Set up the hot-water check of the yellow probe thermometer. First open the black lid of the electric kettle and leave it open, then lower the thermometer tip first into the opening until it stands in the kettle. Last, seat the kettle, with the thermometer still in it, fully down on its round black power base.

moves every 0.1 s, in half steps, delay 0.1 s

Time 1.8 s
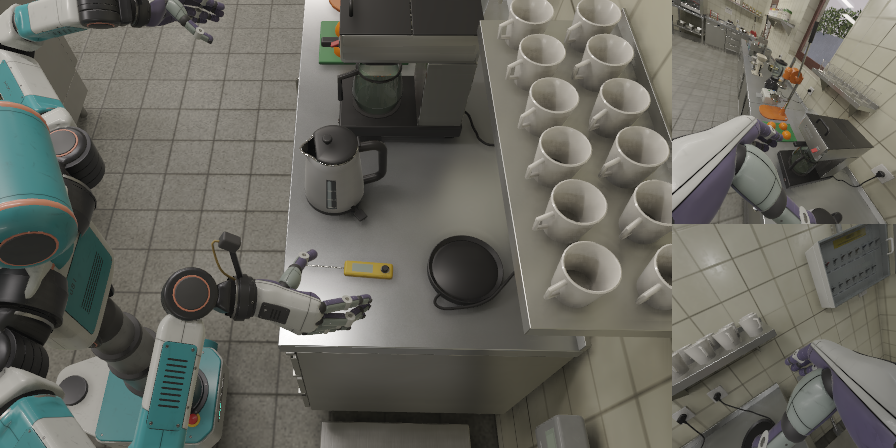C560 R498688335562545564573499431093t515490622i521603619m504605623r487605619l472601598e431694247 L435687477585550485493483402093t515510622i521397619m504395623r487394619l472399598e321698474

hold
Lm500501500
Li498500500m500515501r500508502l500502501
Li496500500m500539494r500536501l501519507
Li495500500m501557477r501558485l504543503
Lm502550466r503560464l509560482
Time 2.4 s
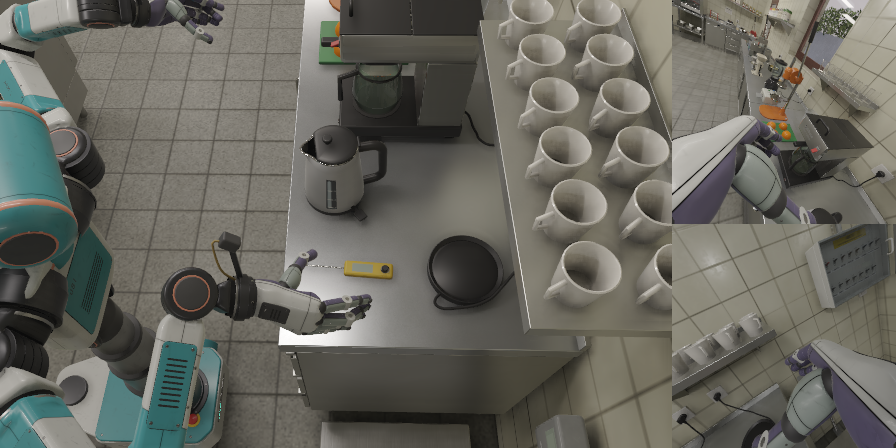C560 R498688335562545564573499431093t515490622i521603619m504605623r487605619l472601598e431694247 L435687477585550485493483402079t515510622i517397619m504435617r487431620l473419605e321698474

Lm502528471r504537462l509547467
Lr503515473l507524471
Lm501503494l502505487
Lr500501495l502502494
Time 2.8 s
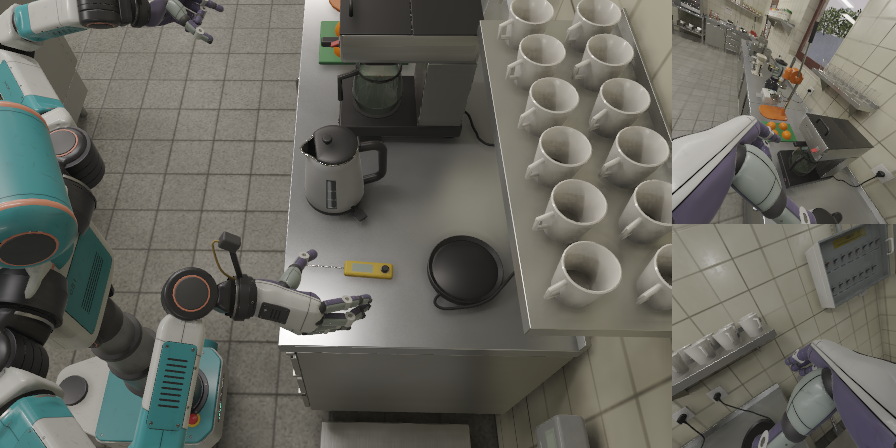C560 R498688335562545564573499431093t515490622i521603619m504605623r487605619l472601598e431694247 L435687477585550485493483402065t515510622i516397619m506463588r491468582l481466575e321698474

L502506499500502500500t500496500i499503501m500501499r500501497
L506516500498506501500t500492500i499506502
L516532503496510501500t500490500i500509503r500500499
L525552504493516505500t500490500i500510503
